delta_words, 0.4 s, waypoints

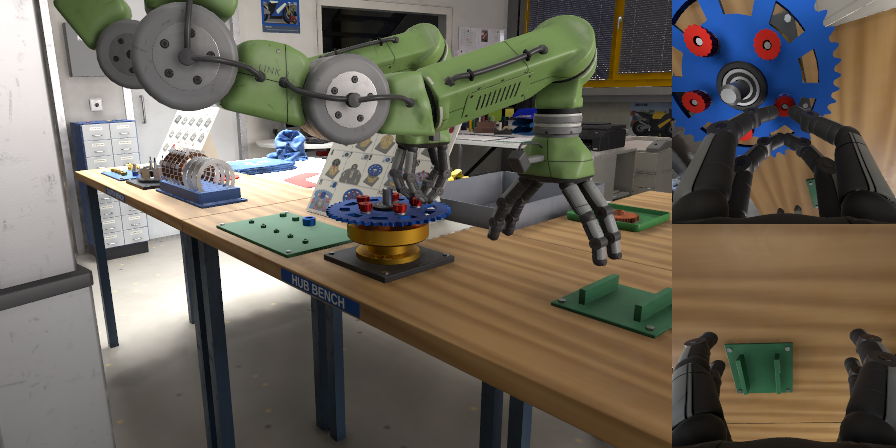R 292 221 729, 0 100 0, -60 0 80, 126, tips 19 -81 143, 18 80 143, -18 81 143, -18 -81 143. L 152 200 987, 0 100 1, 94 0 35, 10, tips 19 12 144, 18 -14 144, -18 -4 146, -18 5 146. Base. Camera 1183, -1 25 97, 100 3 0

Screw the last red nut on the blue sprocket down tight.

R right 1 away 2 tipaway 0t500499500i500501500m500500500r500500500 L left 10 down 9 away 3 tipnear 1 cw 25 close 10t499481489i500534480m500537472r500463473 B500500500
